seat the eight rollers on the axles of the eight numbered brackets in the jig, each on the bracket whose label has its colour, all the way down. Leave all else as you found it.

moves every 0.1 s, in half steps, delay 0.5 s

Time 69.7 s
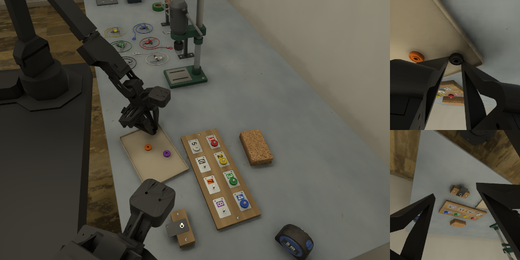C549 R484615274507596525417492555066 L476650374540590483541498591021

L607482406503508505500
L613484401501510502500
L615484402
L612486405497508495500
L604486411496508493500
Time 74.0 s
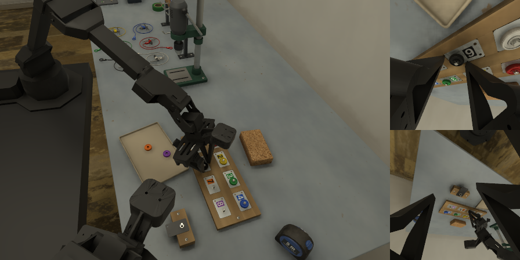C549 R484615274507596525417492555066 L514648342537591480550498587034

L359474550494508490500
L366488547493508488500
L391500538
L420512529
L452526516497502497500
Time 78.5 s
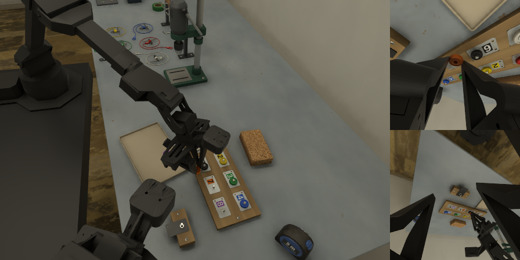C549 R484615274507596525417492555066 L510641334534592480556498583021

hold
L509478488497500495500
hold
L507478489
hold
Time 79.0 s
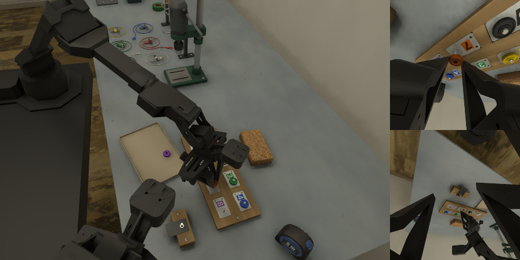C549 R484615274507596525417492555066 L519644327536591478556498583021

hold
L508478494
hold
L507488496499500498500
L505496497498500499500
L505498497
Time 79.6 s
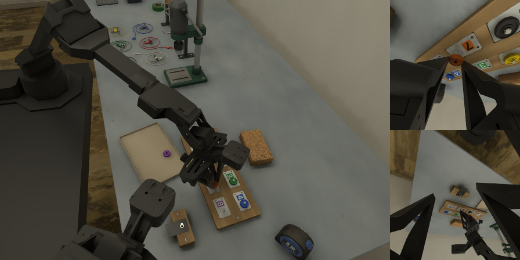C549 R484615274507596525417492555066 L519644327536590478556498583021

L507492496
L510490494
L510490494497500495500
hold
hold
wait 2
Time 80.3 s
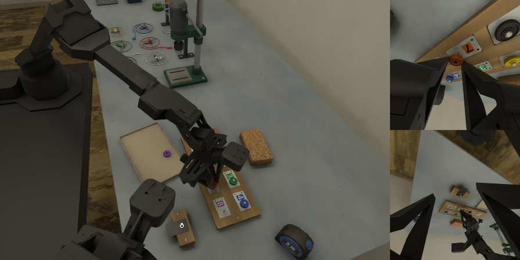C549 R484615274507596525417492555066 L519645327536591478556498583021

L503492495499500498500
L503496495
L503502495
L503500495499500498500
L503498495
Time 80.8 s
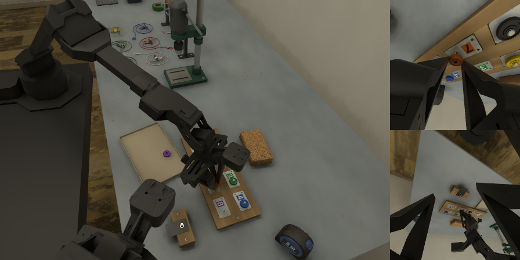C549 R484615274507596525417492555066 L520645327536591478556498583021

L503494495499500498513
hold
hold
hold
hold
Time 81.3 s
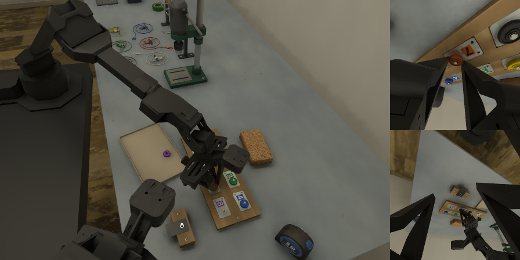C549 R484615274507596525417492555066 L519647327536591478556498583021

hold
L506458493495500495500
L506432493494500492500
L502418499494500490500
L495406505
L478406519
L460418535494498490500
L446432550
L439444559493496488500
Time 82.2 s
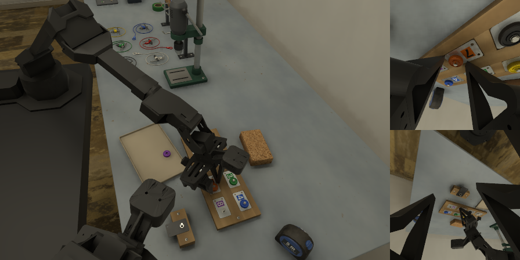C549 R484615274507596525417492555066 L519648327536591478556498583034

L436454564489496485500
L435460566488496482500
L433462565487496480500
L432466563485498478500
L432472561484498475500
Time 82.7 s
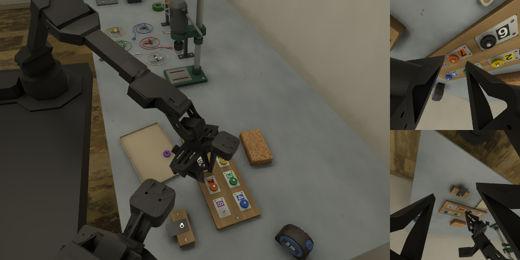C549 R484615274507596525417492555066 L512640332536590478556498583034

L436482556484498475500
L448504548487496480500
L461524537
L478532521494498492500
L491526510497500495500
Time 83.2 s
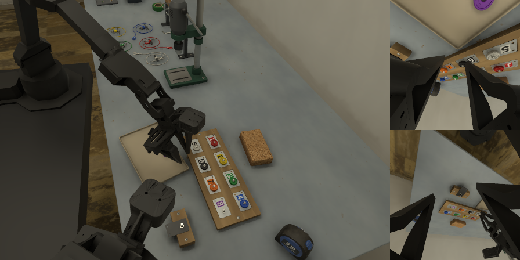C549 R484615274507596525417492555066 L498639345543586475554498584034

L498518501
hold
L501502498
hold
hold
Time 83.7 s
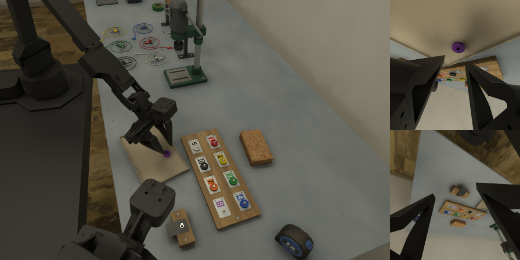C549 R484615274507596525417492555066 L487644354552580470552498585034

L505500497497500497500
L511506497495498495494
L511508499
L505510497
hold
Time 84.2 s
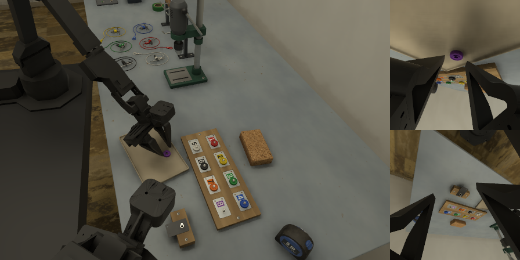C549 R484615274507596525417492555066 L487647355552580470552498585034

hold
hold
hold
L504496501501500498500
L504496501501500498472
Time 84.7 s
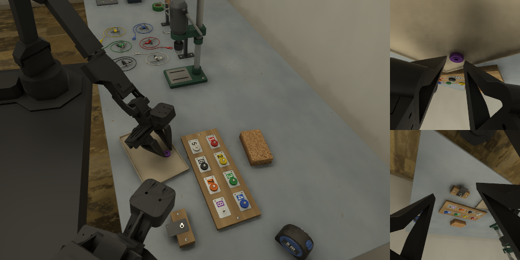C549 R484615274507596525417492555066 L488648354553579469552499585028

hold
L502496501
hold
hold
hold
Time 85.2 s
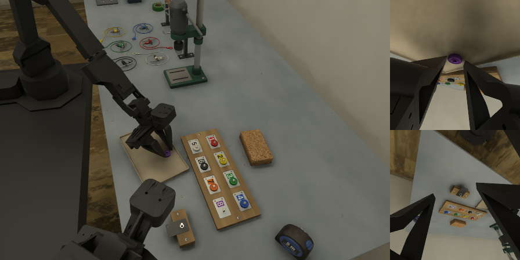C549 R484615274507596525417492555066 L488649354553579469552499585028

L504478499499500496500
L507462498498500493500
L510446494496500493500
L514430485
L524422473498502493500
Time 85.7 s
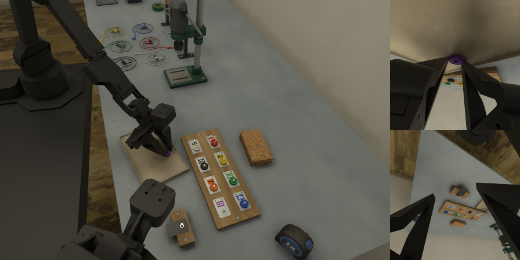C549 R484615274507596525417492555066 L488649354553579469552499585021

L544428451501504496500
L566440430504506501500
L578456407505508505500
L583480396508508510500
L589486389504508507500
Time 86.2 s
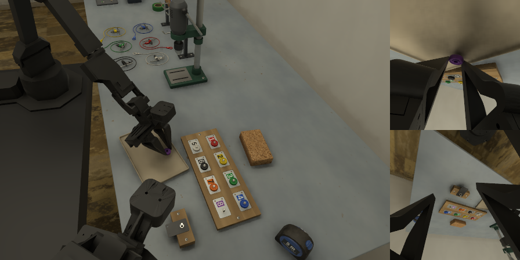C549 R484615274507596525417492555066 L488646355553579469552499586021

L591484388
L591482388499506498500
L589480389495506495500
L586482392492508492500
L580484399489508487500
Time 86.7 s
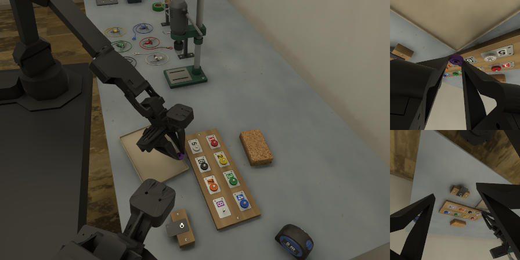C549 R484615274507596525417492555066 L498639343549582471555497584021

L567488416489506487500
L552488435489504487500
L534490455
L522490473
hold
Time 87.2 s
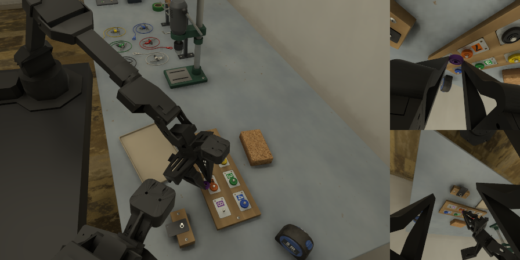C549 R484615274507596525417492555066 L515640322547583469558497581021

hold
L507476489
hold
hold
L508472492
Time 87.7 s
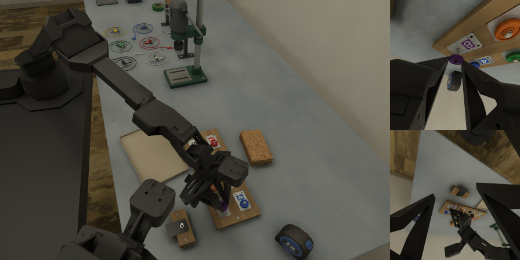C549 R484615274507596525417492555066 L524643311550579465560498580021

L510472492
L510480494497500497500
L507490496
L507492496
L510488494
hold
L510488494
hold
L508480494497500495500
